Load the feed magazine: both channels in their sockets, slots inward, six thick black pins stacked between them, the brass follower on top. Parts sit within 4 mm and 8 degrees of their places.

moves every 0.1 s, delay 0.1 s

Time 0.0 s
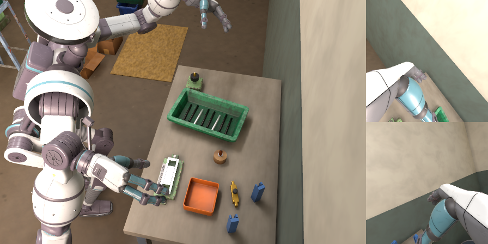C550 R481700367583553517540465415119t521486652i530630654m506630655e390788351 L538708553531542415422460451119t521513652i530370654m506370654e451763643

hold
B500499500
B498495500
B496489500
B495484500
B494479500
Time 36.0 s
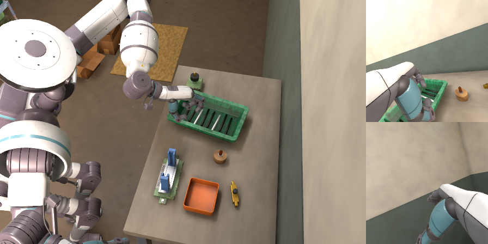C550 R471700310583553517540465415119t521486652i530630654m506630655e381788295 L511746461541590486412535468020t525470633i525414636m509446593e452681572

L513501522507517500500
L513501521507517502500
L512503520507517503500
L512506520507517504500
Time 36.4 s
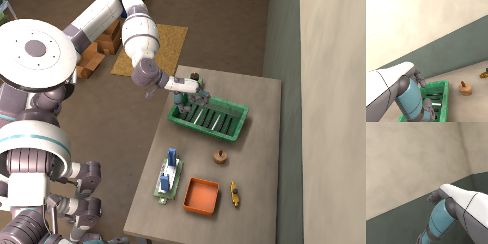C550 R471700310583553517540465415119t521486652i530630654m506630655e381788294 L516746471538592487408538495020t525470633i525414636m509446593e441687587

L511510518506516505500
L510513516506516506500e486514514
L509519512506517507500e492515510
L508526511505516507500e495509506
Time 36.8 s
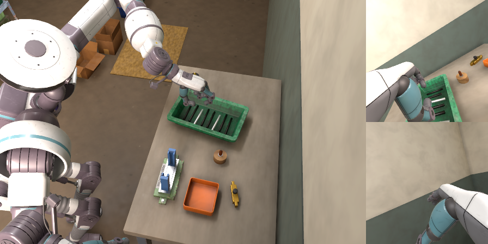C550 R471700310583553517540465415119t521486652i530630654m506630655e381788294 L520750477530595489407532518020t525470633i525414636m509446593e432691596

L507536510504513506500
L506543509503510505500
L504542506501506503500
L502534503e505516500
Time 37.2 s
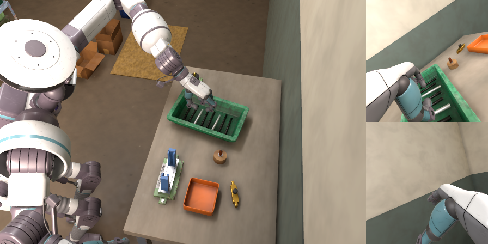C550 R471700310583553517540465415119t521486652i530630654m506630655e380788294 L523765482518598492411520542020t525470633i525414636m509446593e432697597

L500519501
L499505500
hold
L500500500
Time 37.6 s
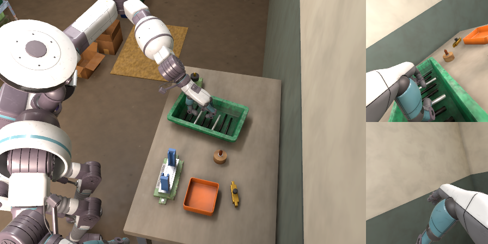C550 R471700310583553517540465415119t521486652i530630654m506630655e381788294 L524774483517598491412520543020t525470633i525414636m509446593e433701598

hold
hold
L500501500t500498500i500502500
L500503501t500495500i501506500
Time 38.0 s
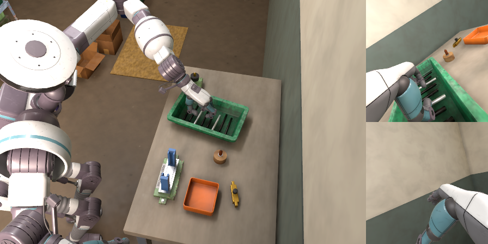C550 R471700310583553517540465415119t521486652i530630654m506630655e381788294 L524774483517598491412520543020t525470633i525414636m509446593e433701598

L500504501t500492500
L500504501t500491500i501505500
L499504501i500505500
L499504501t500501500i500505500
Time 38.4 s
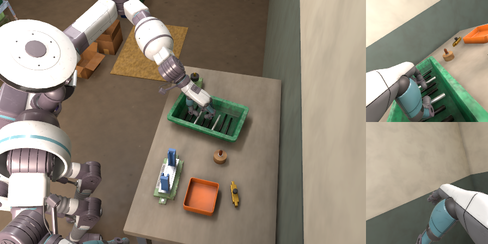C550 R471700310583553517540465415119t521486652i530630654m506630655e381788294 L524776484517598491412520543009t525462633i526420636m509446593e433702598

L500506501t499502500i500503500
L500509500t499500500
Lt500501500
L500503500501500501500t501499500i501503499m500500499
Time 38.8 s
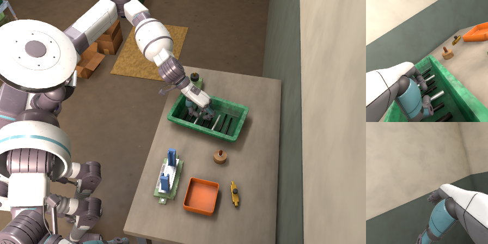C550 R471700310583553517540465415119t521486652i530630654m506630655e381788294 L523778484518598491412520543006t524461633i526424636m509446593e433704598

Lt501498499i501505498m500501496
L501502500500500500500t500499501i500499500m499500500
L500502500
Lt500500502i499497501m500499502
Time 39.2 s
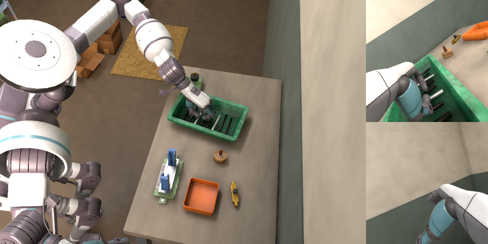C550 R471700310583553517540465415119t521486652i530630654m506630655e381788294 L523778484517598492412519543002t524459632i527427634m509446591e434704598

hold
Lt500501502
L501502499t500502502
L503502499
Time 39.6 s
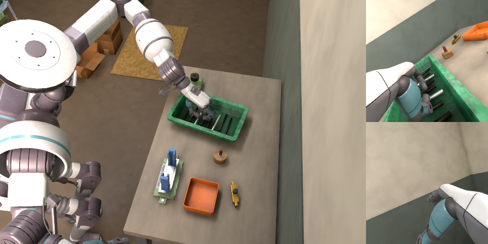C550 R471700310583553517540465415119t521486652i530630654m506630655e381788294 L523778484517598491412519543003t524458632i526424635m509445593e434704598

L505502498t500503502
L507502497
L509502496
L510503495
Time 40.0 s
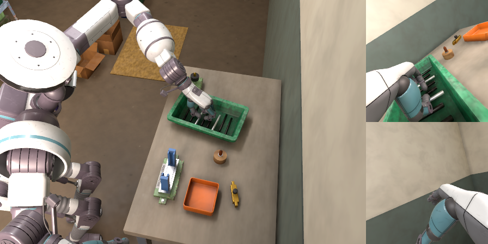C550 R471700310583553517540465415119t521486652i530630654m506630655e381788294 L525778483517598491412519543003t524458633i526424635m509445593e435704597

L510503495t500503502e509498493
L510503495
L510502495
L511503496t501502501
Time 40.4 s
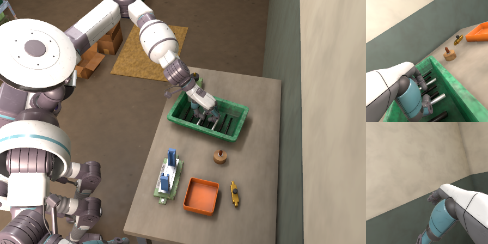C550 R471700310583553517540465415119t521486652i530630654m506630655e380788295 L529778481517598492412519543004t524459634i526424635m509445593e439703594

L511503495
L511503495
L510503495
L510503495
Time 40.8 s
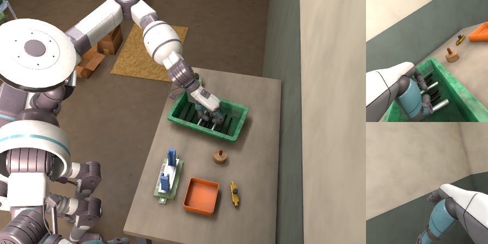C550 R471700310583553517540465415119t521486652i530630654m506630655e380788295 L534778479517598492412519543004t524459633i526424635m509445593e442703592

L510503495
L511503495e507498494
L510503495t500502501
L510503495
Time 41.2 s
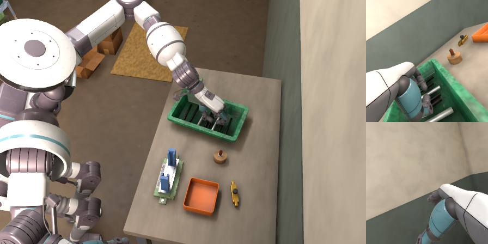C550 R471700310583553517540465415119t521486652i530630654m506630655e380788294 L537778477517598491412519543004t524459633i526424635m509445593e445702589

L507502497
L503500499
L494496503500500500500
L486491508501500502500
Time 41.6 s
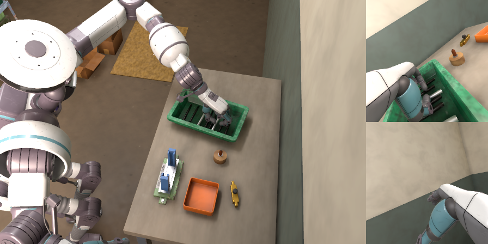C550 R471700310583553517540465415119t521486652i530630654m506630655e381788294 L541778475517598492412519543005t524460634i526424635m509445593e447702587

L477491513503500506500t500500499
L470494517505499511500t500499499e485479507
L467497518506499514500t500498499e487476503
L467498519507499515500
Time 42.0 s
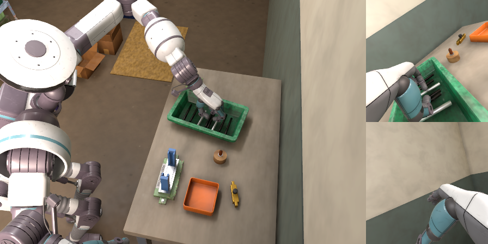C550 R471700310583553517540465415119t521486652i530630654m506630655e381788294 L532775481509600496410510543006t524461634i526424635m509445593e442697590

L470499518506499513500
L474499515504499509500
L484500509
L494500503
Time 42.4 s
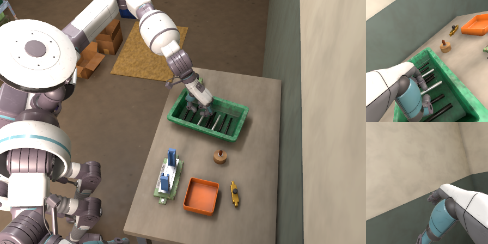C550 R471700310583553517540465415119t521486652i530630654m506630655e381788294 L518775489492600503410492542004t524459633i526424635m509445593e436691593

hold
L501500499500500501500
L500500500
hold
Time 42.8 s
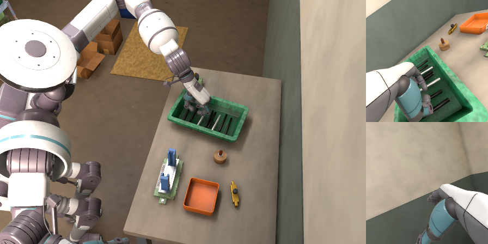C550 R471700310583553517540465415119t521486652i530630654m506630655e381788294 L517775490491599504410490542004t524459633i526424635m509445593e436691593

hold
hold
L502501501498500495500
L503503501496500490500
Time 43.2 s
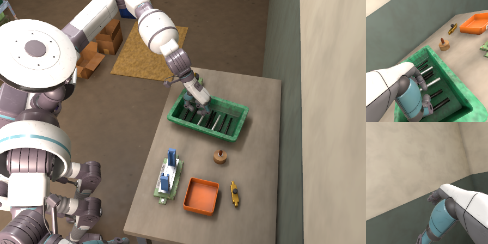C550 R471700310583553517540465415119t521486652i530630654m506630655e381788294 L517774490490599504410490542004t524459633i526424635m509445593e435691593

L502504502495500488500e487512513
L502504502495500488500
L503503502495501487500
L502505501495501488500
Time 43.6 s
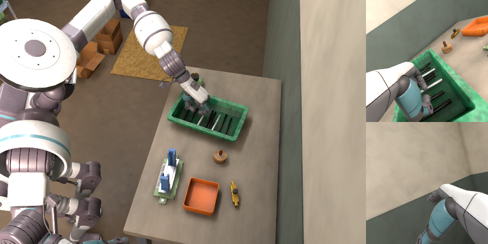C550 R471700310583553517540465415119t521486652i530630654m506630655e380788295 L519776490506600497409507542004t524459633i526424635m509445593e431696598

L501507501497500493500
L501508500
L502505499
L502503499
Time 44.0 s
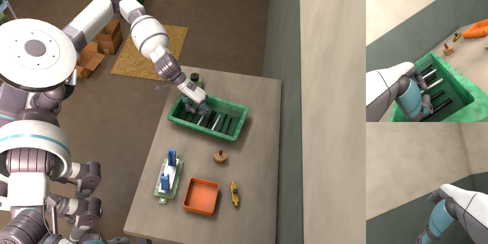C550 R471700310583553517540465415119t521486652i530630654m506630655e380788295 L520778490517598493411518542004t524459633i526424635m509445593e428703602

L504502499
L507502498t500501501
L509502496t500502501
L510502495e509498494
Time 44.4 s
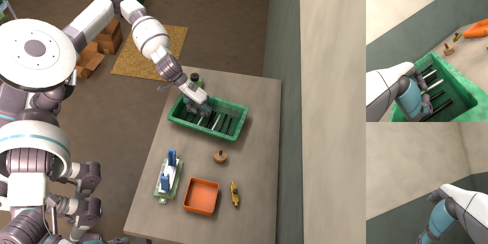C550 R471700310583553517540465415119t521486652i530630654m506630655e380788295 L521778489517598493411518542003t524458632i526424635m509445593e429703601

L510502496t500502502e509497493
L510502496t500502502e507498496
L509502496e508501495
L510502496t500503502e508500495
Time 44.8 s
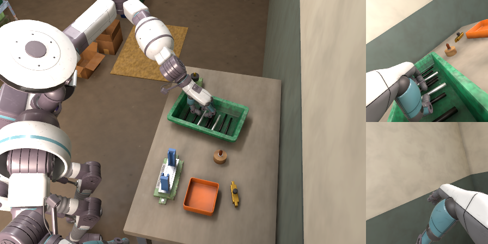C550 R471700310583553517540465415119t521486652i530630654m506630655e381788294 L525778488517598493411518542003t524458633i526424635m509445593e433702598

L510502496t500502501e507500496
L510502496e507501496
L510502495e507500496
L510502496e507498495
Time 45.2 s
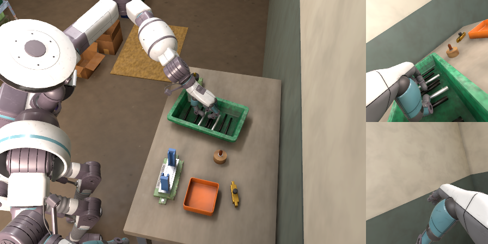C550 R471700310583553517540465415119t521486652i530630654m506630655e380788295 L529778486517598493411518542004t524459633i526424635m509445593e436702596

L506501498
L502499499500501499500
L498496501500504499500
L495492503501507499500
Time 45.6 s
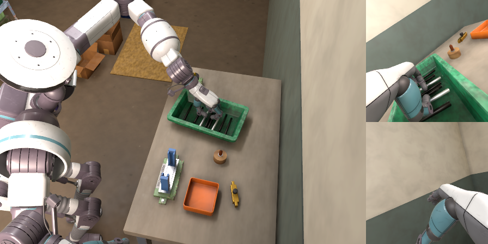C550 R471700310583553517540465415119t521486652i530630654m506630655e381788294 L532778484517598493411518542004t524459633i526424635m509445593e438701594

L495492503502512499500
L495497502503516499500t500499499
L497500501503518499500
L498500501503519499500e497499502
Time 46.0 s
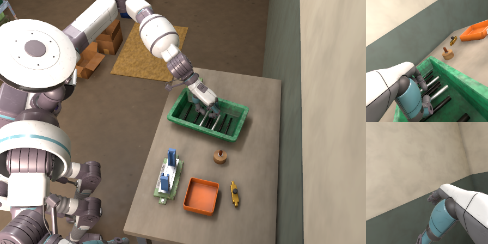C550 R471700310583553517540465415119t521486652i530630654m506630655e381788294 L530775485518598493420518557005t524460634i526424635m509445593e435698596

L498499501503519499500
L498500502503519499500
L498499501503519499500
L498500501503519499500
